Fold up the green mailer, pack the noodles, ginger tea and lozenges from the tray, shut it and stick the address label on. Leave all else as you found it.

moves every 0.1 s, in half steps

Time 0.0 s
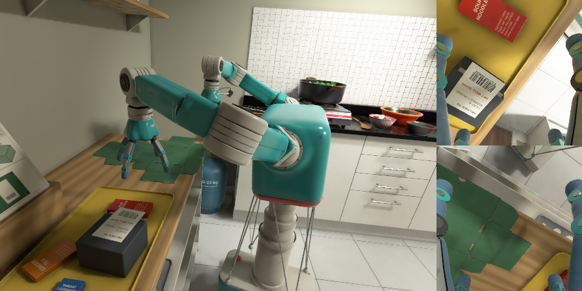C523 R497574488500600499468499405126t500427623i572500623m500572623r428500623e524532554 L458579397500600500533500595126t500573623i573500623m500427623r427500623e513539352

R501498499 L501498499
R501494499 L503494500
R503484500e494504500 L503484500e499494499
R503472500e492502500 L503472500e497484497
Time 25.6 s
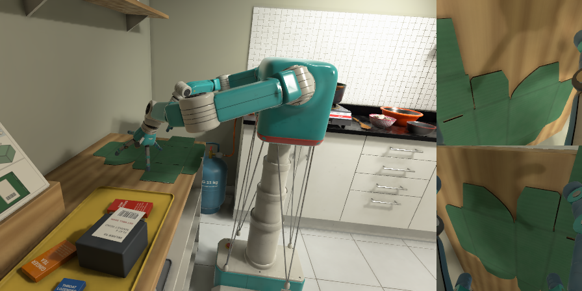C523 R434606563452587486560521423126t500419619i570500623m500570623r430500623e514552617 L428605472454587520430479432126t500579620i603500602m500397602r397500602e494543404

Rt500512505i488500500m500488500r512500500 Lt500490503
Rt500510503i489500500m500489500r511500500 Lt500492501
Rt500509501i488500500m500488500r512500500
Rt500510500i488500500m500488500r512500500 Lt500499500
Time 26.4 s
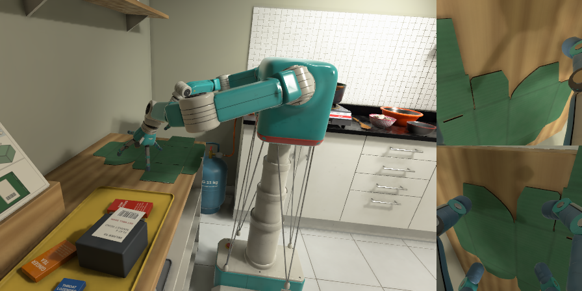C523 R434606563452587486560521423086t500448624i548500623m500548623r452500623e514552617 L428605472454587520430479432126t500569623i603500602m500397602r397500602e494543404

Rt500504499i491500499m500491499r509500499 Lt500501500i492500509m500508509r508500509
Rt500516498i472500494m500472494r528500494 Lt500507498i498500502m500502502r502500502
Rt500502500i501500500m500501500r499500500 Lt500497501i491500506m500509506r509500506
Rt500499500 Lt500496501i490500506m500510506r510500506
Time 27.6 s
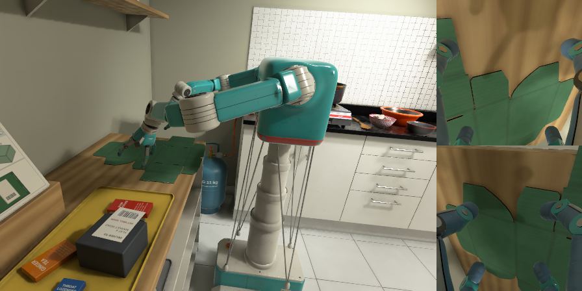C523 R434606563452587486560521423079t500454623i546500623m500546623r454500623e514552617 L428605472454587520430479432121t500568623i567500623m500433623r433500623e494543404

Lt500497500i488500500m500512500r512500500
Lt500491500i488500500m500512500r512500500
Lt500491500i488500500m500512500r512500500
Lt500491500i495500500m500505500r505500500
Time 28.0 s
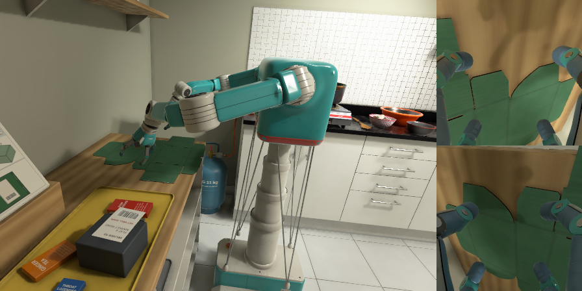C523 R434606563452587486560521423079t500454623i546500623m500546623r454500623e514552617 L428605472454587520430479432095t500558623i551500623m500449623r449500623e494543404

Lt500492500i495500500m500505500r505500500
Lt500491500i496500500m500504500r504500500
Lt500495500i493500500m500507500r507500500
Lt500483499i471500494m500529494r529500494
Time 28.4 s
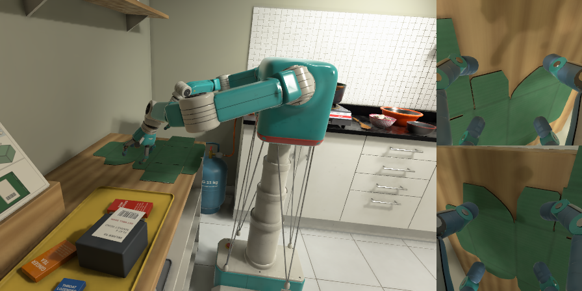C523 R434606563452587486560521423079t500454623i546500623m500546623r454500623e514552617 L428605472454587520430479432080t500549623i544500623m500456623r456500623e494543404

Lt500499500i500500501m500500501r500500501
R499506501 L499504501t500501500i507500501m500493501r493500501
R488528505 L488518505t500505500
R483544508 L483530508t500501500
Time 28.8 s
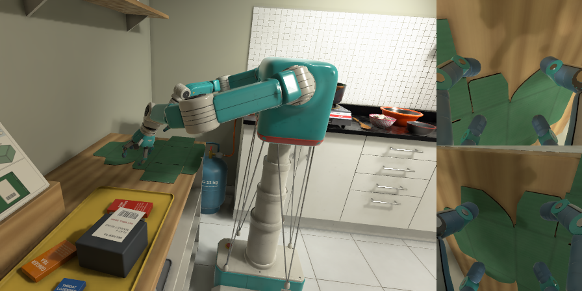C523 R432610563452587486560521423079t500454623i546500623m500546623r454500623e514553616 L426608473455587520430479432078t500547623i545500624m500455624r455500624e493545405

R481550509500502500500 L478534509
R486538508 L484524506
R493518504 L494510503
hold
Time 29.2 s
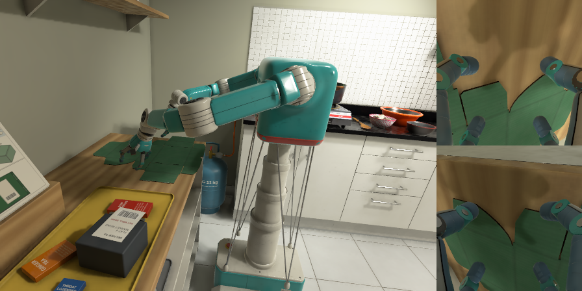C523 R430617565452587486560521423079t500454623i546500623m500546623r454500623e514557612 L423613474455587520430479432079t500547623i546500623m500454623r454500623e493548409

hold
R506510500501500499500 L501510501
R508524500 L501524501501502501500
R508530500503500497500 L503530503
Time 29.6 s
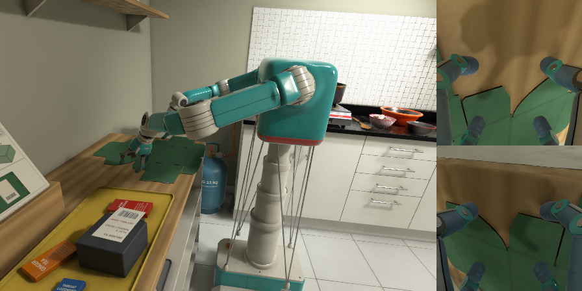C523 R431620565453587487560521423079t500454623i546500623m500546623r454500623e514558612 L423616474454586521430479432079t500547623i546500623m500454623r454500623e493550410

R508526500 L503526503
R506516500 L501514501
L503502500
L503502500
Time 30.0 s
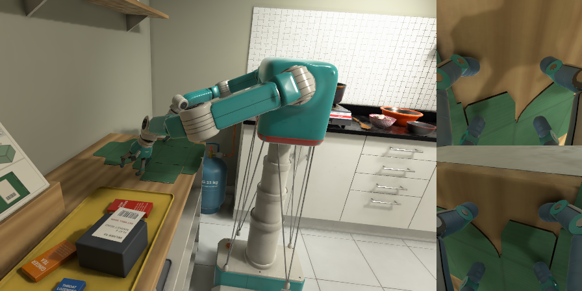C523 R432624565454588488560522423079t500454623i545500623m500546623r454500623e514560611 L423620475454586521429479432079t500547623i545500623m500454623r454500623e493552411

Li502500500
R506500500i503500501 L506502500
R531500498500500500500 L530502500i503500500
R560502497i504500501 L558502498i504500500e516500464
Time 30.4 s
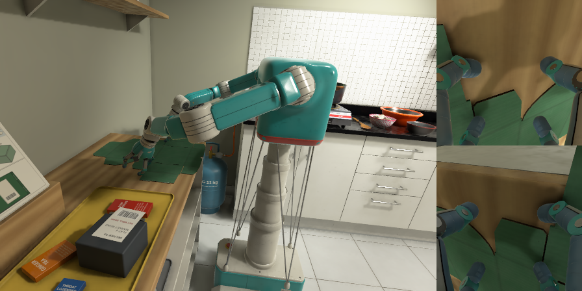C523 R434624565454588488560522423079t500454623i543500623m500546623r454500623e516560612 L425620475454586521429479433079t500547623i543500623m500454623r454500623e494552410

R574502497 L572500496e519500458
R575502496i507500500 L574502494i507500501e521502458
R572502496 L570502496
R568502497499502499500i508500500 L565502494501500499500i508500501
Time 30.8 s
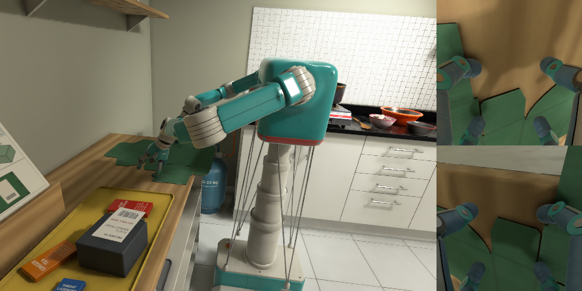C523 R451624564453588488560522423079t500454623i543500623m500546623r454500623e523562621 L442620474454586521429479433079t500547623i543500623m500454623r454500623e498552402

R561502495i509500500e526506525 L560502494
R550500495i510500500e518500519 L548500496i510500500
R527484500i510500500 L526484498500500500500i510500500
R504464502i510500500 L504464499i510500500
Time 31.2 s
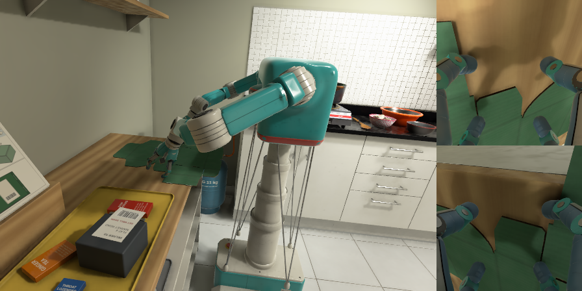C523 R459623563454588489560521423079t500454623i548500623m500546623r454500623e527562625 L450619473454586522429479433079t500547623i548500623m500454623r454500623e501553397

R492450500500500500500i503500500 L492450500i503500500
R492452500i496500500 L493454501i497500500
R496470501 L496470501i495500500
Ri495500500 L500488500
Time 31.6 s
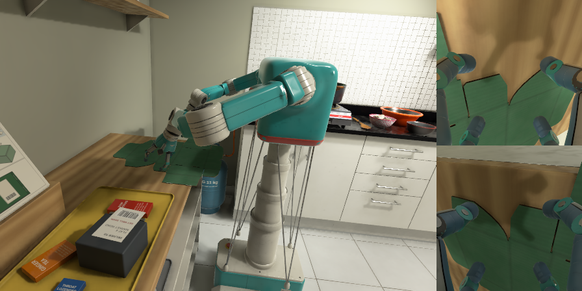C523 R457614563454588489560521423079t500454623i549500623m500546623r454500623e525558626 L448611473454586522429479433079t500547623i548500623m500454623r454500623e500548396

L501496499i497500500
hold
R509496498501496499500t500496500i504500500m500505500r495500500 L504498504500500497500
R544500489509474492500t500487500i512500500m500513500r487500500 L516500532493500487500e479494530
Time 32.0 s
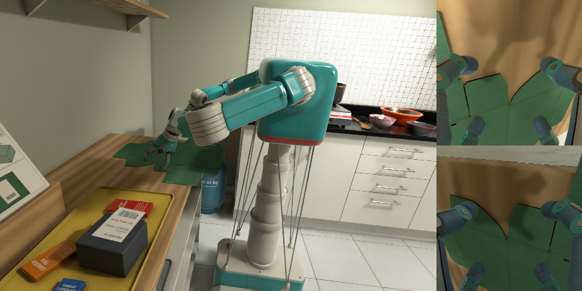C523 R457614563454588488561521424081t500453623i547500623m500547623r453500623e525558626 L448611473455587522429480433079t500547623i547500623m500454623r454500623e499548396

R584502479516448485500t500480500i520500500m500520500r480500500 L530502559488500475500e462494565
R603504476519438482500t500479499i525500498m500525498r475500498 L535504574486500470500e459498582
R606504473519436482500t500475493i527500492m500526492r474500492 L537504572486500470500
R606504470521436481500t500475488i527500487m500527487r473500487 L537504572486502470500
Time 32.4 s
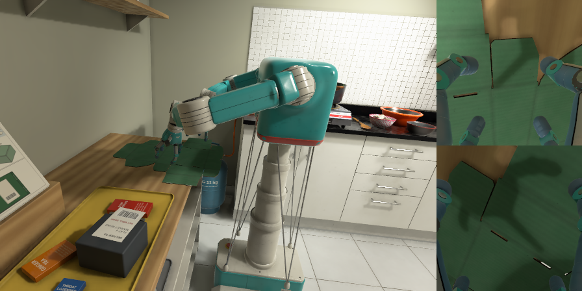C523 R478615558472595484589519459126t500427622i574500621m500574622r426500622e526553630 L455613487474596513425488435079t500547623i547500623m500454623r454500623e491548412

R603504473521438481500t500474483i528500481m500528481r472500481 L537504572486502470500
R603506473521438481500t500477481i523500481m500524481r476500481e478486485 L535506571487500471500
R603504473521438481500 L531508566490500474500
R605504469521436481500t500494494 L523516558492500483500
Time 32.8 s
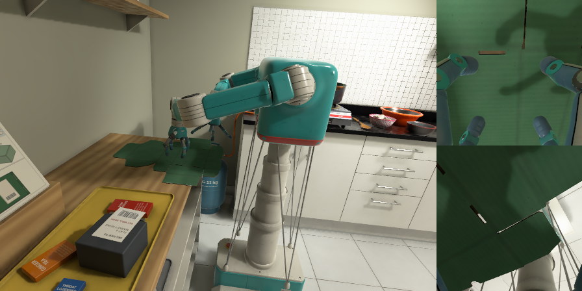C523 R501616552493599491599508508126t500400604i603500602m500602602r398500602e521550626 L463615502495600503423498436079t500547623i547500623m500454623r454500623e488549433

R603504470518438481500t500496496 L515526549495500491500
R603504470519438482500t500496496 L508530541
R603506470521440481500t500497496 L506530536
R598512467516454485500e467526427 L505528526
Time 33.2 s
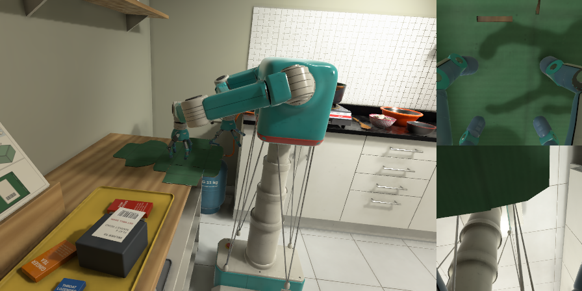C523 R526618545509599507582488556126t500396600i602500602m500604600r396500600e514554614 L466622513500600500423500436079t500547623i547500623m500454623r454500623e489553445

R591522465510470490500 L504524519
R584530464504484496500 L501520510
R571532465 L501518504
R542520478 L503520500
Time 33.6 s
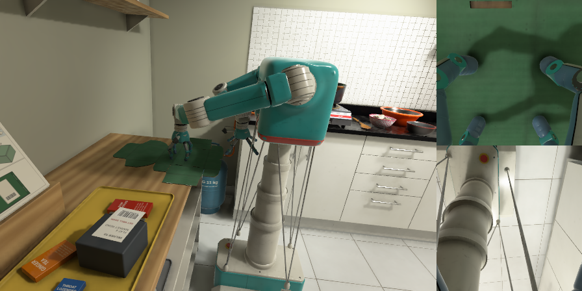C523 R543624537511599511575485564126t500396600i602500602m500604600r396500600e512564600 L465624514499600501423500436079t500547623i547500623m500454623r455500623e490555448

Lr498500500
R499500501
Lm500499501r497500501
R499502501
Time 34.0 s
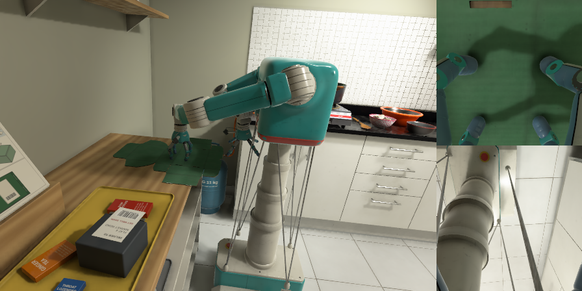C523 R543625537511599511575485564126t500396600i602500602m500604600r396500600e512565599 L465624514500600501423501436079t500547623i547500623m500454623r455500622e490555448

R497522500 Lm500498501
R496544501 Lr496500501
R496552501 Li498500501
R493548501
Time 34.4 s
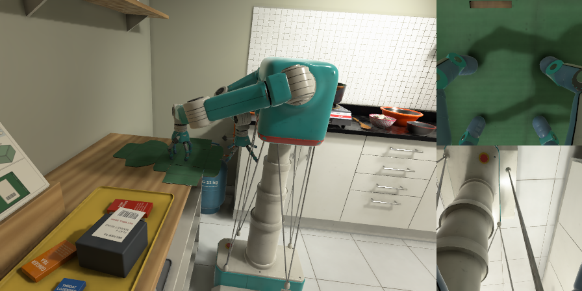C523 R543633537511599511575484564126t500396600i602500602m500604600r396500600e515569599 L465624514500600501423501436079t500547623i547500623m500454623r455500622e490555448

R477528502 Lr495500501
R460508504500500500500
R452498504 Lr495500502
R457492504 Li498500502m500497502r494500502
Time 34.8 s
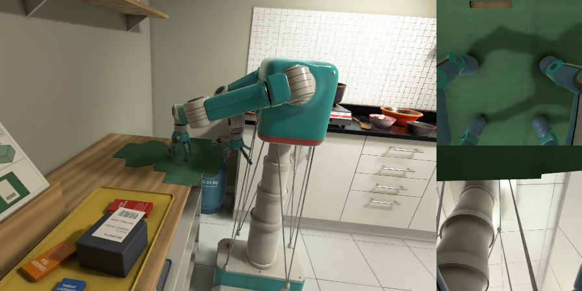C523 R535637538511599511575484564126t500396601i602500602m500604600r396500600e514567601 L465624514500600501423501436079t500547623i547500623m500454623r455500623e490555448

R476464503
R489434500 Lr494500501
R483424499t500497496i505500494e476454503 L504520499i498500501
R469426502t500496495i504500495
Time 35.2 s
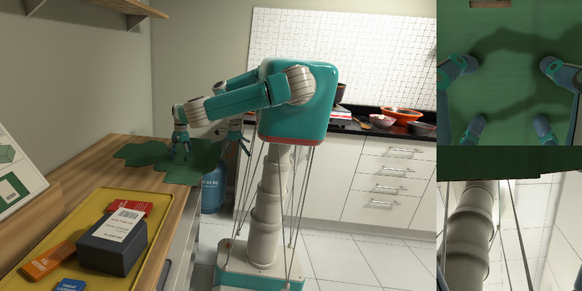C523 R531625538512599512575484564126t500398602i603500602m500604600r396500600e511561602 L465624515500600501423501436079t500547623i547500624m500454624r454500624e490555448

R449436504t500495494i505500494
R436450505t500495494i503500496 Lm500496500r494500500
R425470507t500495493i501500498 Li497500500
R420486508t500494492
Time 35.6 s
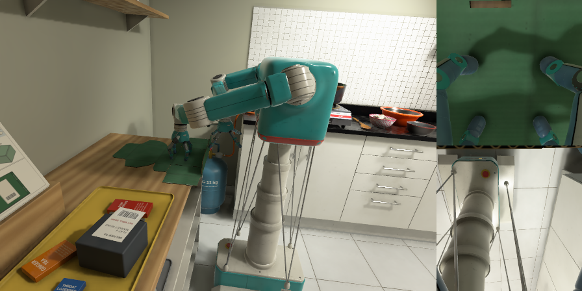C523 R518617539512599512575483564126t500397601i604500601m500604600r396500600e508552604 L465624515500600501423501436079t500547623i547500623m500454623r454500623e490555448

R430502507t500494491
R445514505t500495493
R467512503
Lm500496501
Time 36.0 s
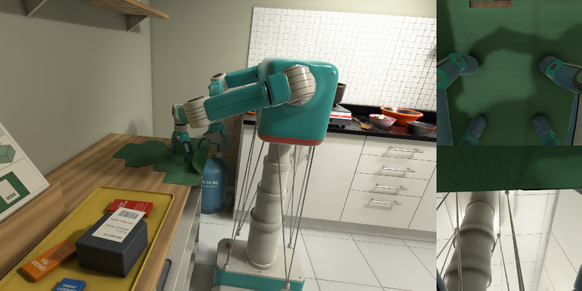C523 R509619540512599511575484564126t500395599i602500602m500604600r396500600e507550605 L465624515500600501423501436079t500547623i547500623m500454623r454500623e490555448

Lm500495501
Lr493500501
R503498503
R528488504
R553482511 Lr493500500
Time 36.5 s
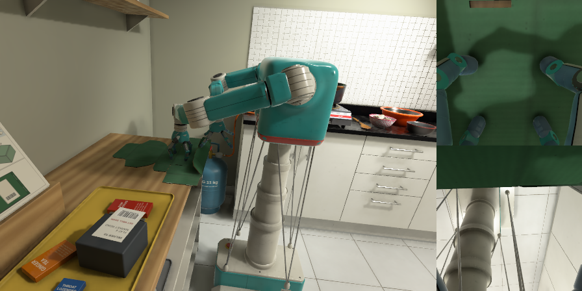C523 R510618540511599511575484564126t500395599i602500602m500604600r396500600e508550605 L465624515500600502423501436079t500547623i547500623m500454623r454500623e490555448

R557496532501500499500
R547514554
R540522567 Li496500501
R533524571t500496495 Lm500494501
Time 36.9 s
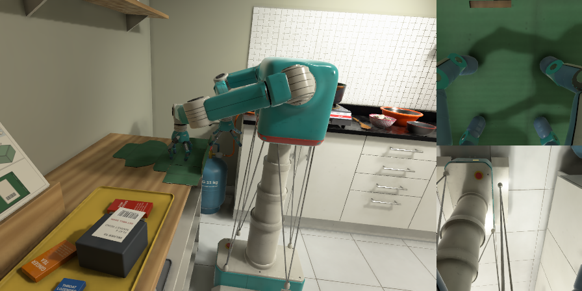C523 R523619550511599511575484564126t500395599i602500602m500604600r396500600e513551615 L465624515500600502423501436079t500547623i547500623m500454623r453500623e490555448

R525522575
R517518574500498500500t500498497
R506512574500492500500t500499498 Lr495500501
R492502568499486499500t500500499e535460552
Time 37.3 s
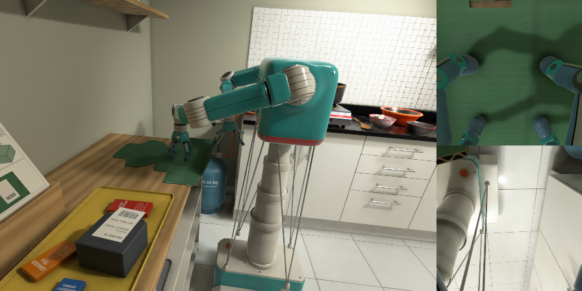C523 R527624567511599512573484566126t500395599i602500602m500604600r396500600e523548629 L465624515500600501423501436079t500547623i547500623m500454623r453500623e490555448

R475494553499484499500 Lm500494500
R459488535500484500500
R444482519500484500500 Lm500493500
R436480507500484500500t500496495 Lr496500501
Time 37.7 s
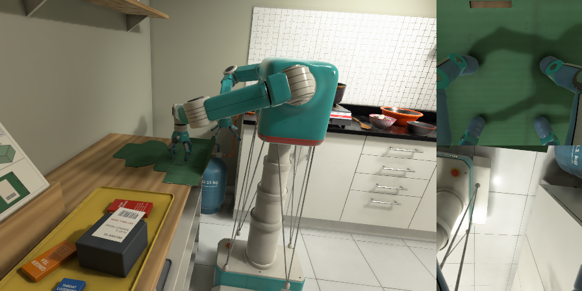C523 R519622575511599512564484575126t500399604i602500602m500604600r396500600e526540634 L465624515499600501423500436080t500547623i547500623m500453623r452500623e490555448

R432482495500480500500t500495493
R435486486500476500500t500494492
R446488479501474501500 Li495500500m500496501
R456490476500470500500t500494492 Lr497500501
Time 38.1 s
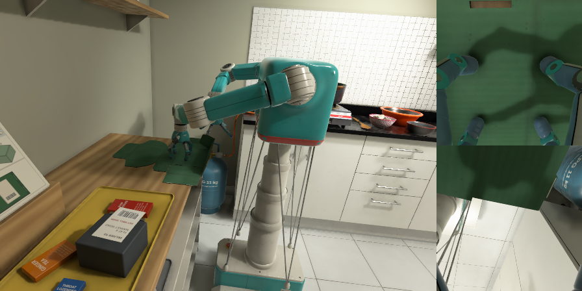C523 R506619573509599514550483585126t500397601i602500602m500604600r396500600e520538629 L465624515499600501423500436081t500547623i547500623m500452623r452500623e490555448

R466492463500470500500 Lm500497501
R479492462500474500500
R493490507500484500500
R503490560 Lm500498501
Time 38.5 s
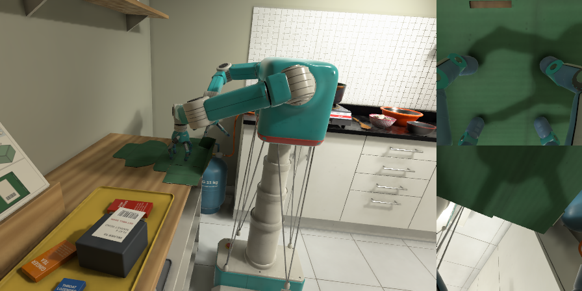C523 R501617569506599516533483593126t500395599i602500602m500604600r396500600e516537625 L465624515500600502423501436081t500547623i547500623m500452623r452500623e490555448

R511490585e550464563 L504520499497500500500i495500501r498500501
R511490583t500498498
R505492550t500500499
R501496518500500500500t500500499 Lm500499501
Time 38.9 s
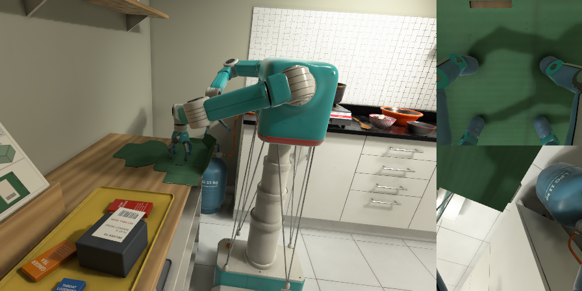C523 R503615584506599516533483593126t500395599i602500602m500604600r396500600e525531635 L465624515500600502423501436081t500547623i547500623m500452623r453500623e490555448

Rt500500499
Lr499500501
hold
Lm500500501
R499500501 L504520499
R497502503
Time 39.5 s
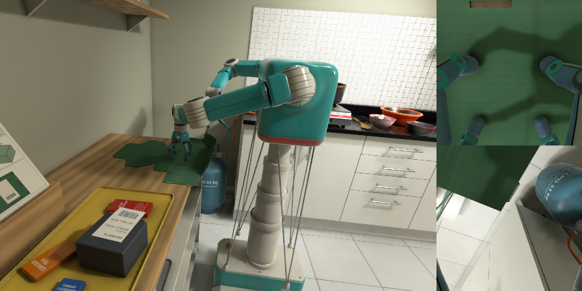C523 R503615584506599515533483593126t500399603i602500602m500604600r396500600e525531636 L465624515500600502423501436081t500547623i547500623m500452623r453500623e490555448

Lm500501500
Lr500500501
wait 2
R475494512496528501500 L513496499t500499500i497500500r501500500
R452488525491558502500 L527476502499498499500t500491499i486500499m500513499r513500499
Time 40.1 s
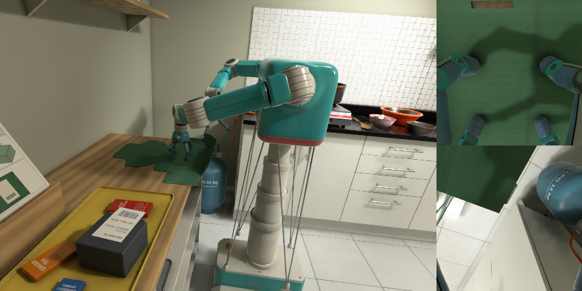C523 R502616585507599515536484592126t500399603i602500602m500604600r396500600e526531636 L466624515500600501423501436081t500547623i546500623m500452623r452500623e490555447

R446486530490568504500 L548472505t500479496i472500493m500530494r531500493
R449486531490568504500 L572484504t500469490i460500483m500543483r543500483
R448486529490568504500 L578500502499500501500t500506501i510500501m500492501r492500501
R446486530490568504500 L568510503
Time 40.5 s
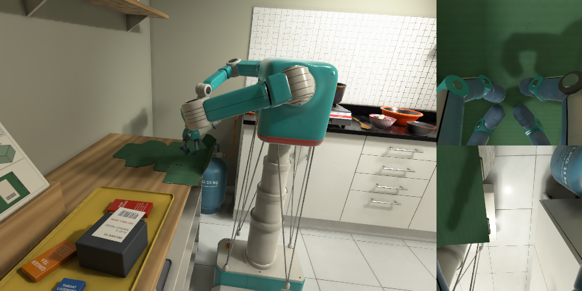C523 R490613591509600504577491563126t500399603i602500602m500604600r396500600e529530639 L478621515500600501424501435024t500522618i514500615m500485615r485500615e490555444

R445488529488568505500 L541522503
R440490526487566504500 L518526502501500504500
R423494517482556501500e481510485 L508516500502500528500
R408502506476542500500 L509508498502500550500t500501500r497500500
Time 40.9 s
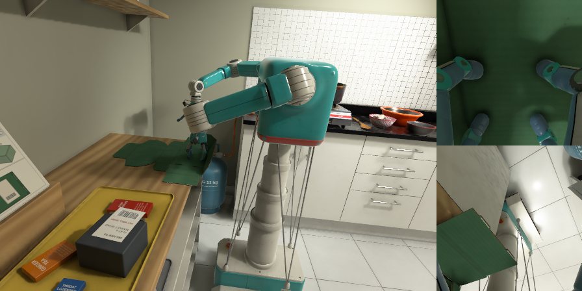C523 R474612597505599489599497514126t500399603i602500602m500604600r396500600e528531638 L485624516491600502424494435069t500543623i541500622m500460622r459500623e491557444

R397510495473522500500 L509506498502500547500i503500501m500495501
R399518485472506499500 L504508499503500533500r497500501
R412516481476498500500 L501510499502500523500i504500502m500494502r496500501
R426512484479498501500 L500510497499500520500i504500502m500493502
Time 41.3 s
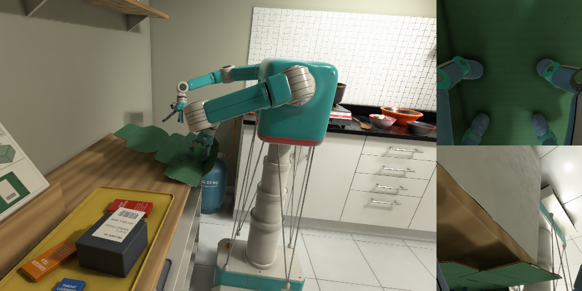C523 R453615593504595469600497505126t500399603i602500602m500604600r396500600e518541626 L486623516466594504428476435070t500543623i541500622m500460622r458500623e491557444

R435510489482498501500 L499510499501498521500i505500502m500492502
R459506494490498501500 L500512497501498534500
R485502498 L503512497504500548500m500491502r496500500e512516527
L500512497503500538500i506500502m500490502
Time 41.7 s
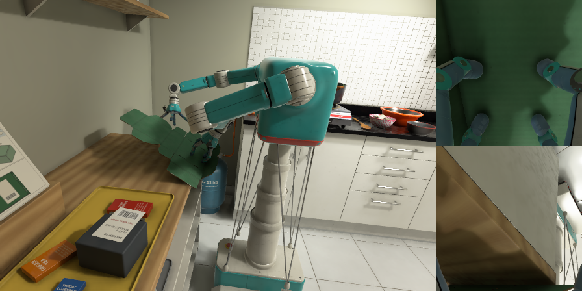C523 R445616591504592460600498507126t500399603i602500602m500604600r396500600e511545615 L488623516444583506436461434070t500543623i541500622m500460623r457500623e492559448

hold
L490512498498498504500i507500502m500489502
hold
Lm500489501r496500501
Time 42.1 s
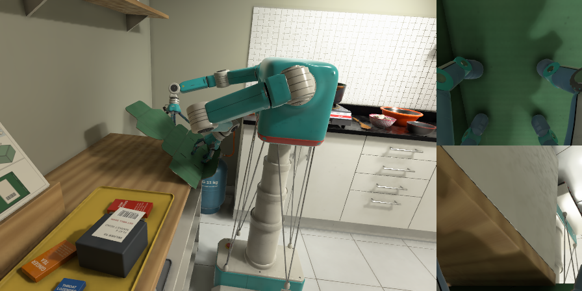C523 R445616591504592461600498507126t500399603i603500602m500604600r396500600e511545615 L488623516439579506438457434071t500543623i541500623m500459623r457500623e493560449

R497500497 Li508500501
R495500474 Lm500488501
R492500447499498499500 Li509500501
R490500433497496500500 Lm500487501
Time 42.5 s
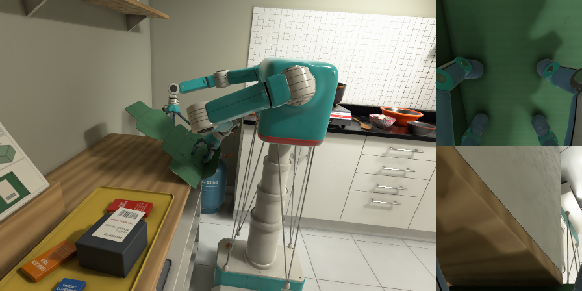C523 R444616587504592461600498507126t500399603i603500602m500604600r396500600e510546613 L488623516439579506438457434071t500543623i541500623m500459623r457500623e493560449

R487498430 Li510500501m500487500
R489498432500498500500 Lm500487500
R491500432497496500500
R497498443492496500500 Li511500500
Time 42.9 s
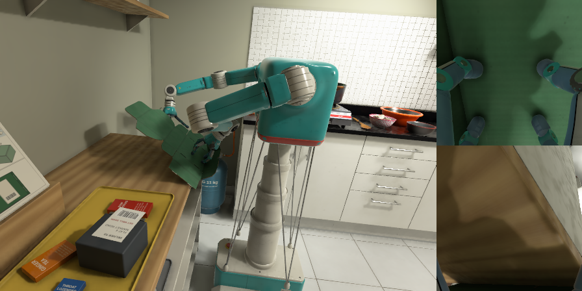C523 R442616572505591460600498509126t500399603i603500602m500604600r396500600e506546606 L488623516439579506438457434077t500543623i541500623m500453623r457500623e493560449

R503490459485496498500
R517476474486490497500 L489512497500498500500m500495501
R529466481490484498500 L489512497499498499500i510500501m500496501
R537462490497484500500 L487512498498498491500m500497501r497500501
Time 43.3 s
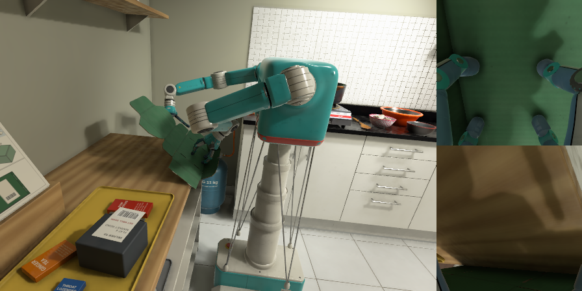C523 R444613563509587452599498515126t500399603i603500602m500604600r396500601e507546607 L488623516440580506438458434078t500543623i545500623m500452623r456500623e493560449

R541468495504486502500r498500497 L485512498496500484500i506500501
R534484501510490502500 L483512497495500474500t500496500i497500500m500504500r504500500
R525500504515492502500r497500496 L482514498494498462500t500490499i485500498m500516498r514500498
R512516508520496504500r496500495 L480516496493498452500t500482497i473500495m500527495r524500495
